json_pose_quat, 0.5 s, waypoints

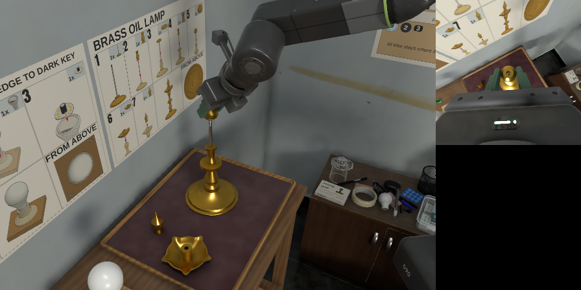R 556 -348 276, 32 -54 -78, -86 -51 0, 35. Camera 615 351 693, -9 -80 -59, -99 11 0
{"arm": {"position": [0.556, -0.348, 0.276], "rotation": [0.163, 0.820, -0.466, 0.288], "gripper": 0.035}}

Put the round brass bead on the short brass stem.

{"arm": {"position": [0.555, -0.348, 0.269], "rotation": [0.163, 0.821, -0.462, 0.294], "gripper": 0.000}}
